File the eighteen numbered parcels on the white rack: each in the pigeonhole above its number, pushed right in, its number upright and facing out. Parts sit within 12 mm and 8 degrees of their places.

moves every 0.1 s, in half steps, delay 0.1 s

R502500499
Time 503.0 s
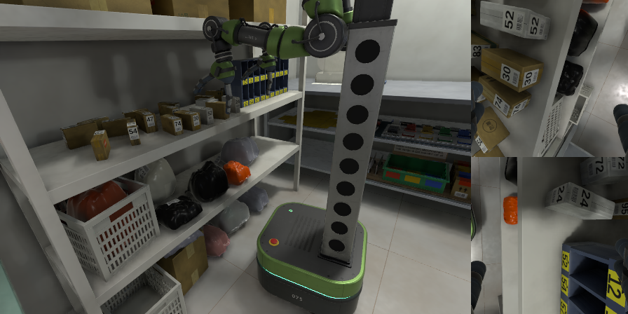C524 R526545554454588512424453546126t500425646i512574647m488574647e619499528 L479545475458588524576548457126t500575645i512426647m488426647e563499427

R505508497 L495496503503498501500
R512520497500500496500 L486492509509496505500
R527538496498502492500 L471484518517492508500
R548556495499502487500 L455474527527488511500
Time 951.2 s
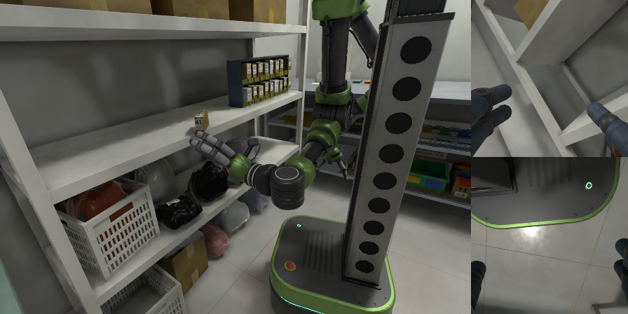C524 R609651503500600500407500537126t500425646i512574647m488574647e655538490 L476556390418451528490561579076t500547645i512454646m488454646e574554429

L467528638444562518500
L468528642444560518500
L469526647444560518500
L469524651445560520500
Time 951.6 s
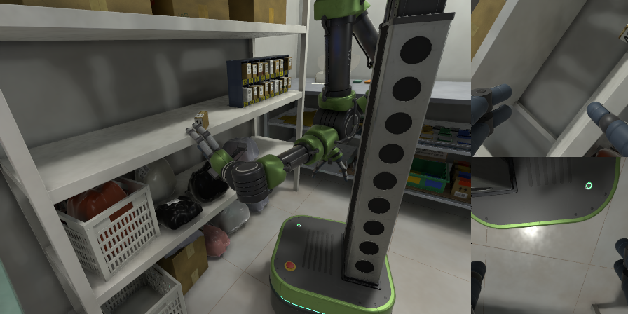C524 R609651503500600500407500537126t500425646i512574647m488574647e655538490 L472561410436456564505580560076t500547645i512454646m488454646e573557418

L472524655443560520500
L472524655443556522500
L475520646447552521500
L479516636452546518500
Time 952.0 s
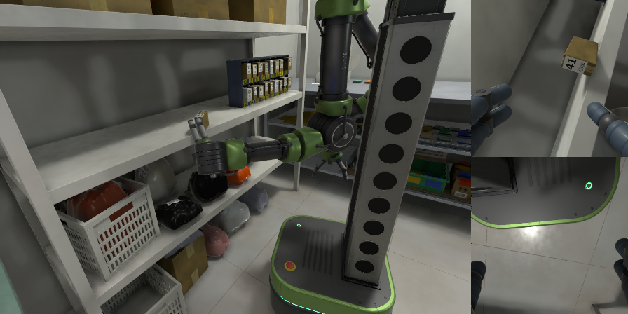C524 R609651503500600500407500537126t500425646i512574647m488574647e655538490 L468566440472479594509596525076t500547645i512454646m488454646e566558408

L483512615458540517500
L488508593466532514500
L492504568475524510500
L496502547483516507500
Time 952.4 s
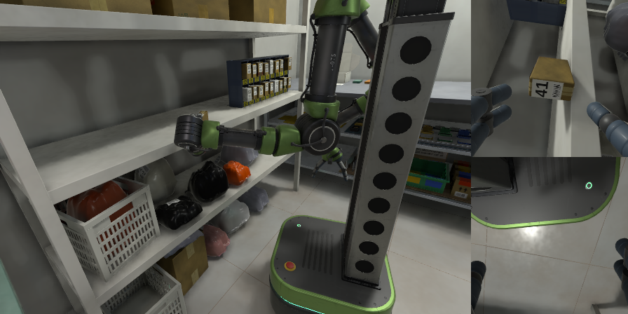C524 R609651503500600500407500537126t500425646i512574647m488574647e655538490 L465569459495499600502600501076t500547645i512454646m488454646e554559405

L499500527
hold
hold
hold
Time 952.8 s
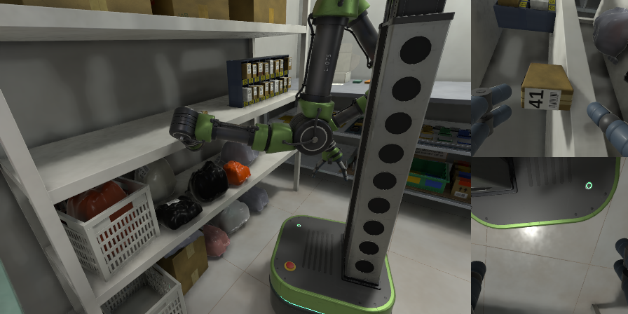C524 R609651503500600500407500537126t500425646i512574647m488574647e655538490 L465569464501505600500600495076t500547645i512454646m488454646e550558405

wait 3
L502500500
hold
hold
L496498511500504500500
L492498524500508500500
L488498535500512500500
L489500541498512500500
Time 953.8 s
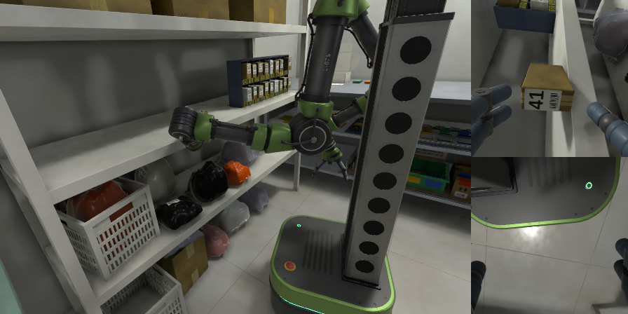C524 R609651503500600500407500537126t500425646i512574647m488574647e655538490 L465569465502505600500600495076t500547645i512454646m488454646e549558406

L493500540
L498500537
L502498524
hold
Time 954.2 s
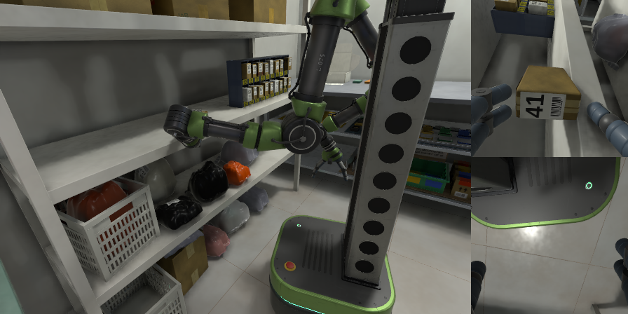C524 R609651503500600500407500537126t500425646i512574647m488574647e655538490 L463569472508506600500600494076t500547645i512454646m488454646e544558407

hold
hold
Lt500495500i500504500m500504500
Lt500494500i500505500m500505500
L502500500i500505500m500505500
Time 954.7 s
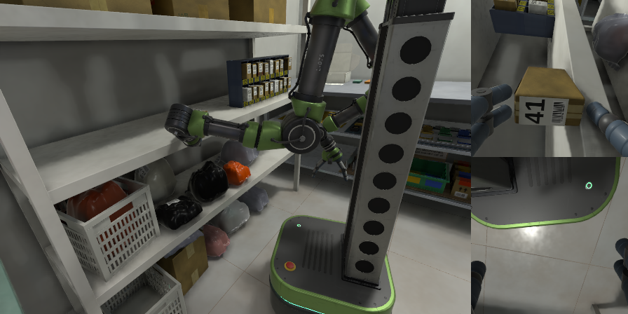C524 R609651503500600500407500537126t500425646i512574647m488574647e655538490 L463569473507506600500600494073t500545645i512456646m488455646e544558407

Lt500494500i500505500m500505500
Lt500495500i500505500m500505500
Lt500495500i500505500m500505500
Lt500499500i500501500m500501500
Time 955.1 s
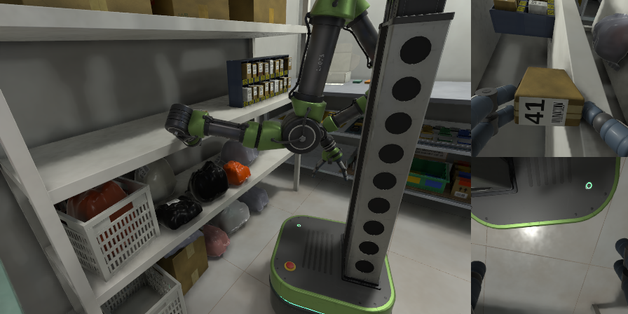C524 R609651503500600500407500537126t500425646i512574647m488574647e655538490 L464569473507506600500600494062t500539645i512460647m488460646e544558407

Lt500496500i500503500m500503500
Lt500492499i500506499m500506499
Lt500489498i500508499m500508499
hold
Li500509499m500509499
Lt500490499
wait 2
L502484500
L503468504500498500500
L513452514500494500500
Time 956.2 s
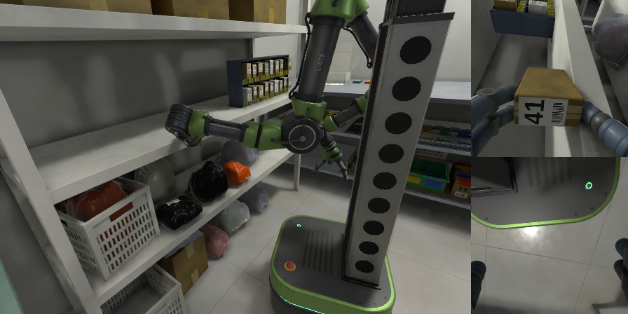C524 R609651503500600500407500537126t500425646i512574647m488574647e655538490 L464569473507506600500600494060t500538645i512461646m488461646e544558407

L525446528500488500500
L546440555498480500500
L563436581498472498500
L575438605498468498500
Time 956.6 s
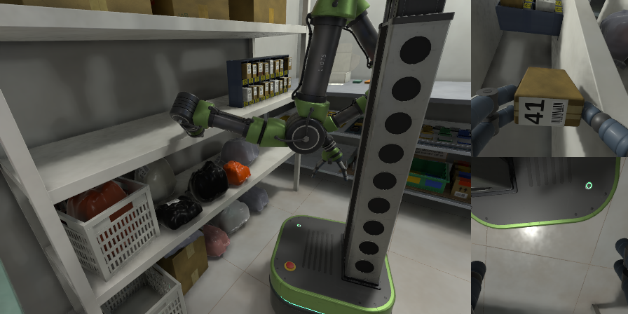C524 R609651503500600500407500537126t500425646i512574647m488574647e655538490 L467560477501506600500600494060t500538645i512461646m488461646e548558407

L581442618500468500500
L582450622500468500500
L579456618502470502500
L571462605502474502500
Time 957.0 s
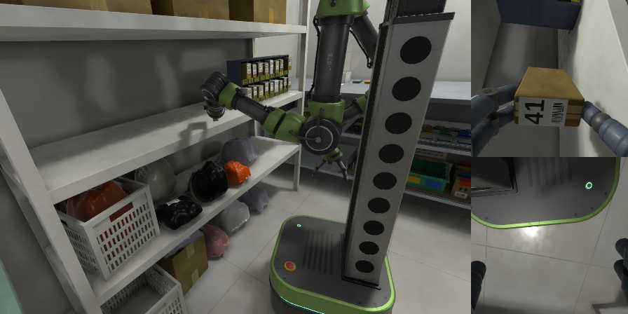C524 R609651503500600500407500537126t500425646i512574647m488574647e655538490 L477552493485508599502600492060t500538645i512461646m488461646e559559404

L560468589502478502500
L544476567502484500500
L530482546502488500500
L517490526
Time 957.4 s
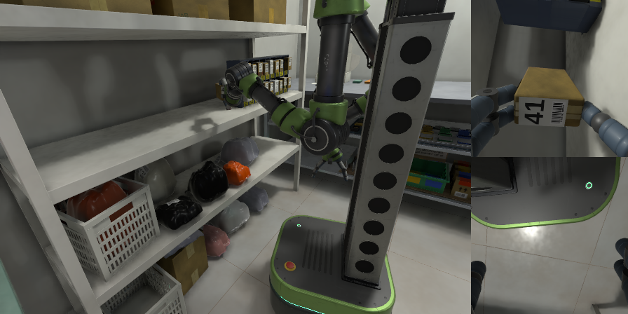C524 R609651503500600500407500537126t500425646i512574647m488574647e655538490 L489545512469507595503600493060t500538645i512461646m488461646e559559403

hold
hold
hold
B500499500
B497496500
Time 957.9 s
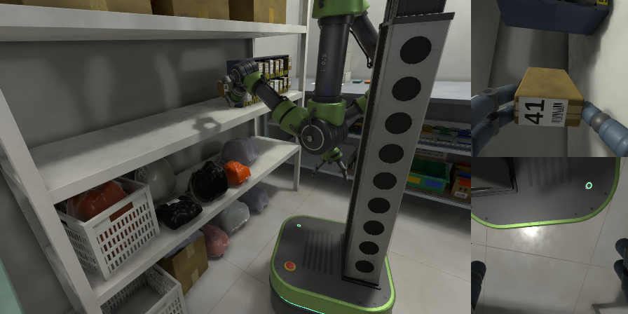C524 R609651503500600500407500537126t500425646i512574647m488574647e655538490 L491544515466507594503600494060t500538645i512461646m488461646e559559403

B492490500
B486482500
B480473499
B474466499
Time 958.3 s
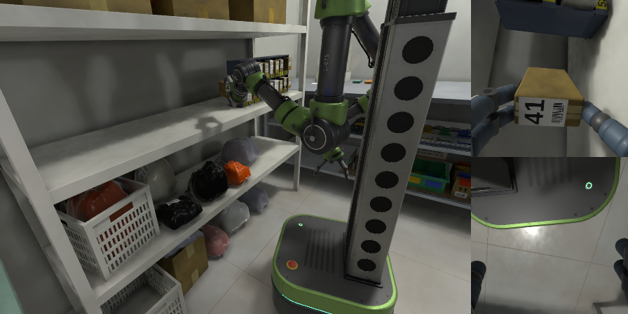C524 R611650504500600500407500537126t500425646i512574647m488574647e658538493 L493544517467507594503600494060t500538645i512461646m488461646e562559406

B469460499
B465455500
B462450499
B460446499
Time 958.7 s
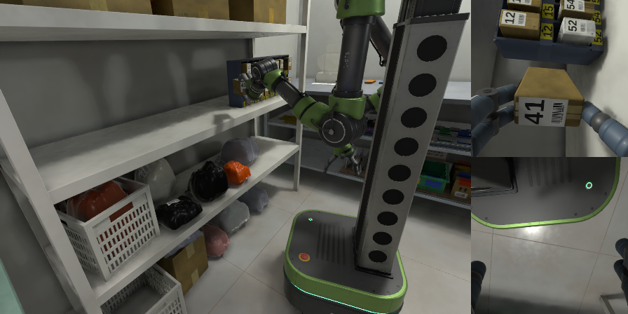C524 R630651515500600500407500537126t500425646i512574647m488574647e676538503 L512544528467507594503600494060t500538645i512461646m488461646e579559416

B458443499
B456442499
B455441499
B456442499
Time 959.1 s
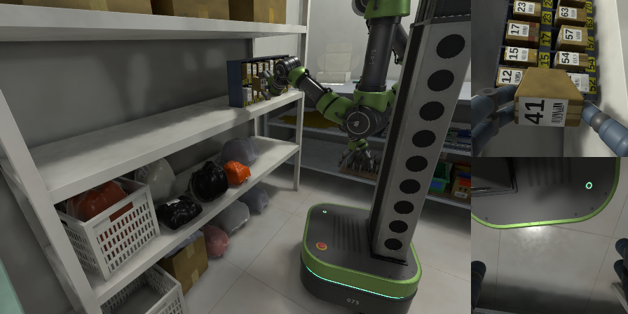C524 R655651530500600500407500538126t500425646i512574647m488574647e700538517 L537544543467507594503600494060t500538645i512461646m488461646e604559431

B457444499
B459447499
B462450499
B466455500
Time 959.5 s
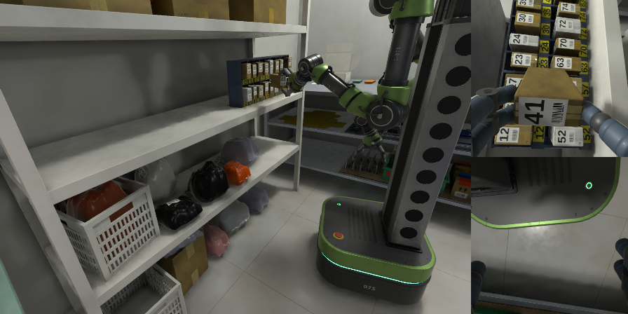C524 R677651543500600500407500538126t500425646i512574647m488574647e725538532 L560544557467507594503600494060t500538645i512461646m488461646e629559446

B470461499
B475467499
B481474499
B486482500
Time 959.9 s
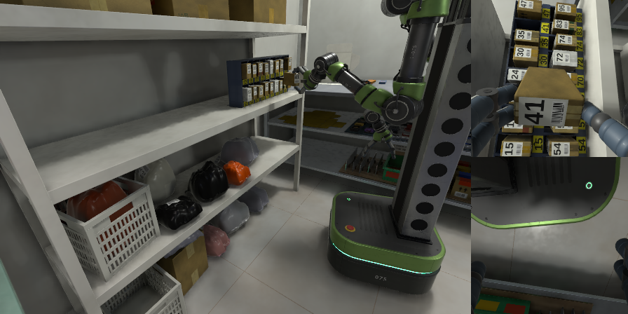C524 R697651555500600500408500538126t500425646i512574647m488574647e744538542 L579544568467507594503600494060t500538645i512461646m488461646e647559456

B492490500
hold
L497500496
hold
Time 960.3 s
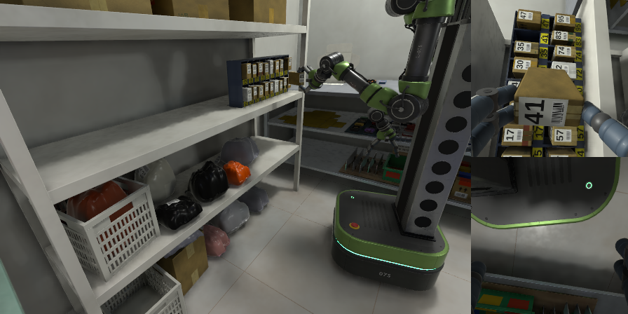C524 R704651559500600500408500538126t500425646i512574647m488574647e749538546 L587544573467507594503600494060t500538645i512461646m488461646e652559460

hold
hold
hold
hold
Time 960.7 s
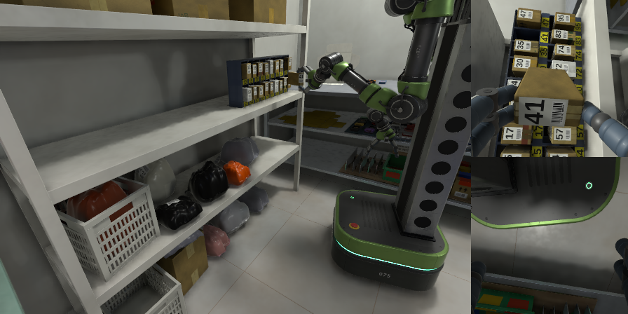C524 R703651558500600500408500538126t500425646i512574647m488574647e749538546 L586544572468507594503600494060t500538645i512461646m488461646e652559459

hold
L505496515500496500500
L512492534500494500500
L524484567500488500500
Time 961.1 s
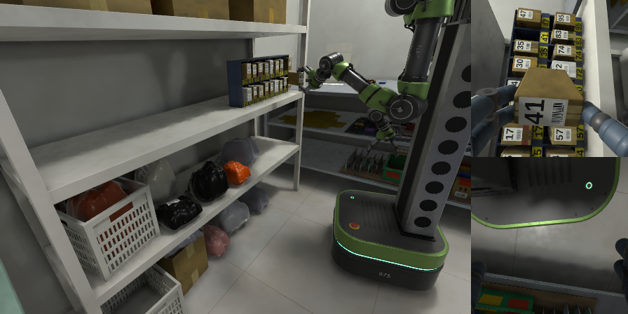C524 R704651559500600500408500538126t500425646i512574647m488574647e749538546 L586544573467507594503600494060t500538645i512461646m488461646e652559460

L533478593502482502500
L545472622502474502500
L552470641502468502500
L558466650500464500500
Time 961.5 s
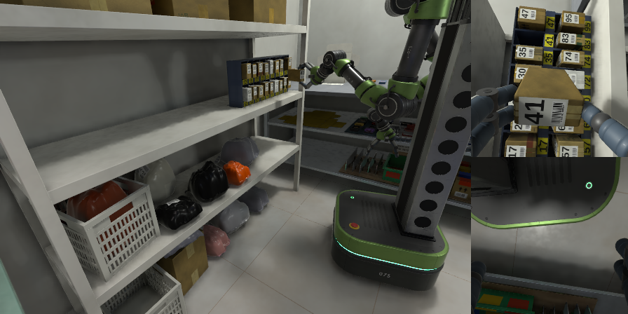C524 R704651559500600500408500538126t500425646i512574647m488574647e749538546 L592540590456506590503600495060t500538645i512461646m488461646e647558468

L559464654500464500500
L556462650500462500500
L549464646502462500500
L533470626502462500500
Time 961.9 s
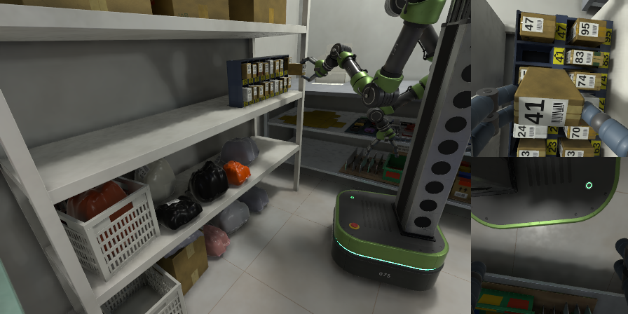C524 R704651559500600500408500538126t500425646i512574647m488574647e749538546 L601535615438506578504600495060t500538645i512461646m488461646e645553493

L517476605500466502500
L501484573500474502500
L493488548500482500500
L492494524500490500500
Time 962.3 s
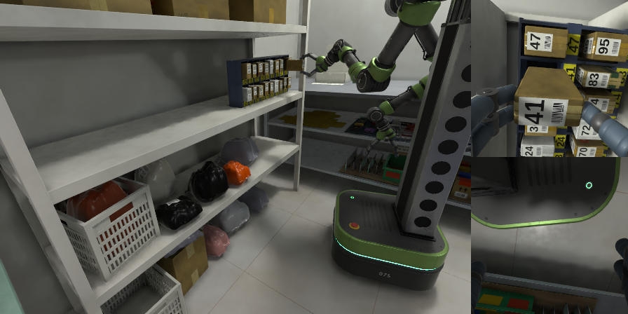C524 R704651559500600500408500538126t500425646i512574647m488574647e749538546 L603531632425505566504600497060t500538645i512461646m488461646e648542515

hold
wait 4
L499498496
hold
hold
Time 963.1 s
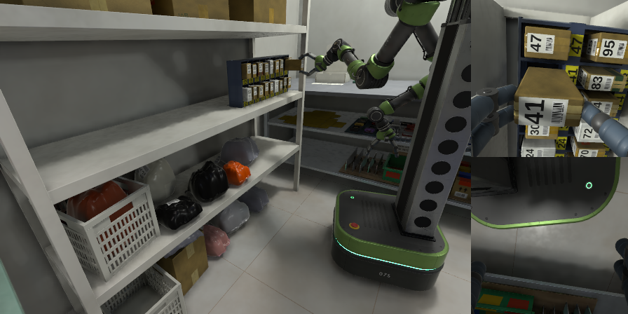C524 R704651559500600500408500538126t500425646i512574647m488574647e749538546 L602531635422505562504600497060t500538645i512461646m488461646e648539519

L499498496
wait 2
L489498506502498500500
L477498517
L464498527
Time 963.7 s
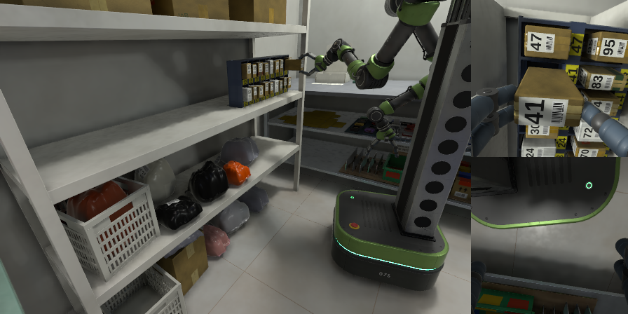C524 R704651559500600500408500538126t500425646i512574647m488574647e749538546 L602531634422505562504600497060t500538645i512461646m488461646e648539519

L459500530500498500500
L457498532
L455500533
L454498535
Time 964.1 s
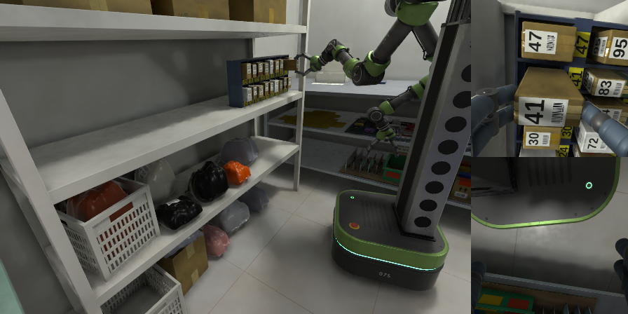C524 R704651559500600500408500538126t500425646i512574647m488574647e749538546 L595531640421505561504600497060t500538645i512461646m488461646e646535524

L454500535
L450500538
L452500537
L457502532
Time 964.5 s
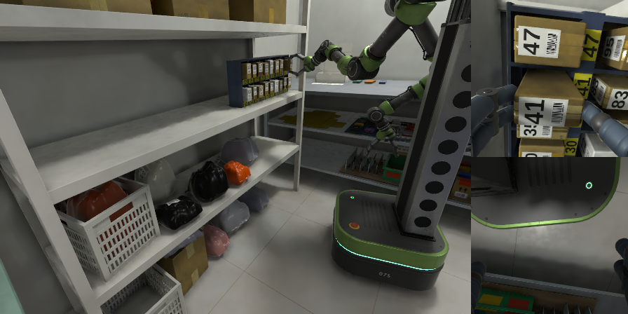C524 R704651559500600500408500538126t500425646i512574647m488574647e749538546 L587531646421505561504600497060t500538645i512461646m488461646e642530529

L464500525
L479500516
L489498506
hold
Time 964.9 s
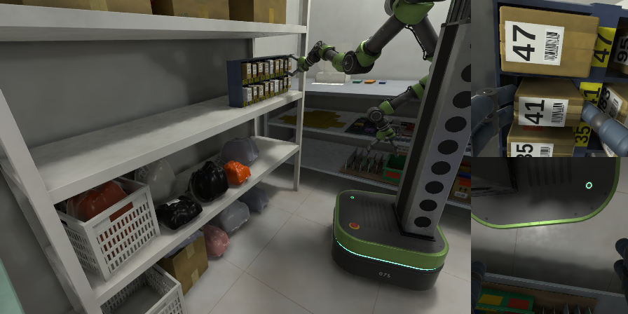C524 R704651559500600500408500538126t500425646i512574647m488574647e749538546 L581532651421505561504600497060t500538645i512461646m488461646e638524534

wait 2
Lt500492500i500507500m500507500
Lt500497500i500502500m500502500
Lt500501500i500499500m500499500
Lt500502500i500498500m500498500
Lt500503500i500497500m500497500
Lt500504500i500496500m500496500
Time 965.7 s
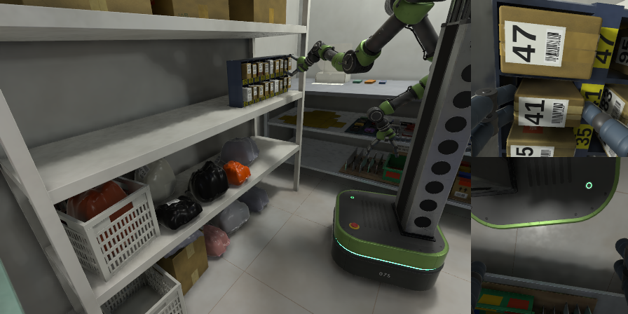C524 R704651559500600500408500538126t500425646i512574647m488574647e749538546 L581532652421505561504600497063t500539645i512460646m488460646e638524534

Li500497500m500497500
Lt500504500
hold
hold
L503498495
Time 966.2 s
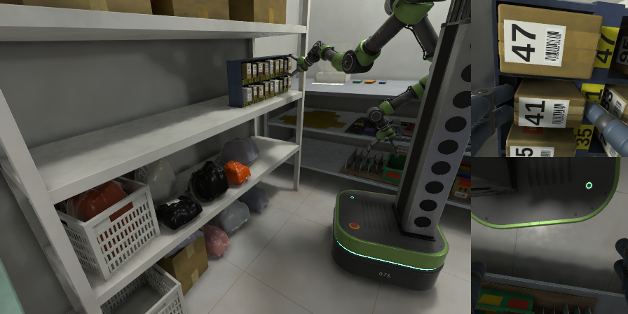C524 R704651559500600500408500538126t500425646i512574647m488574647e749538546 L580532652421505561504600497070t500544645i512457646m488456646e638524534

L510498490
L519498482
L532498474
L539498468
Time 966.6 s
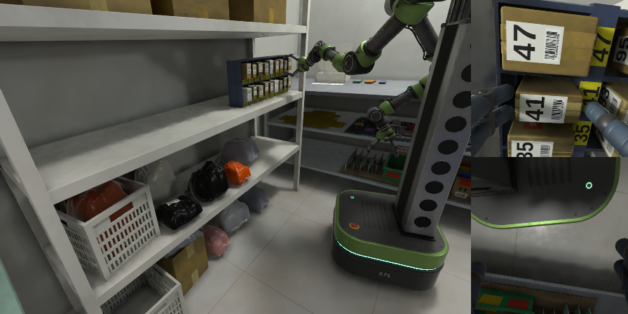C524 R704651559500600500408500538126t500425646i512574647m488574647e749538546 L582532650421505561504600497071t500545645i512456646m488456646e639525533

L537498471
L530498476
L518498485
hold
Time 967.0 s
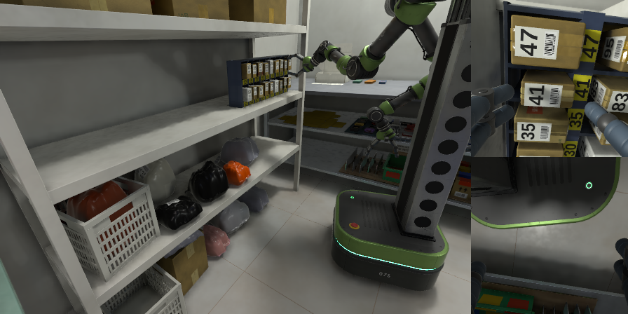C524 R704651559500600500408500538126t500425646i512574647m488574647e749538546 L587532646421505561504600497071t500545645i512456646m488456646e642530529

hold
hold
L514498487t500504500i500496500m500496500
L530498474t500512500i500488500m500488500
L556500453t500520500i500480500m500480500
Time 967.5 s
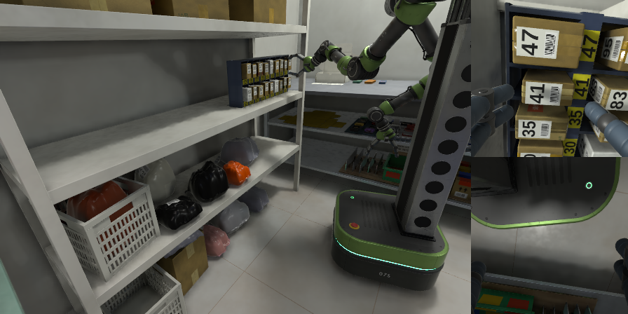C524 R704651559500600500408500538126t500425646i512574647m488574647e749538546 L589532645421505561504600497072t500545645i512456646m488456646e642531528

L576498439t500525500i500477500m500477500
L590498426t500517501i500479500m500480500
L595498421t500512500
L593498422
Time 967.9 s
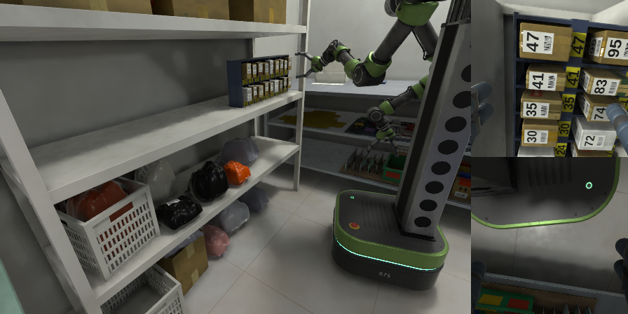C524 R704651559500600500408500538126t500425646i512574647m488574647e749538546 L598532638421505561504600497115t500567646i512435647m488435647e647538521

L585498430
L567498445
L548498461i500501500
L524500477
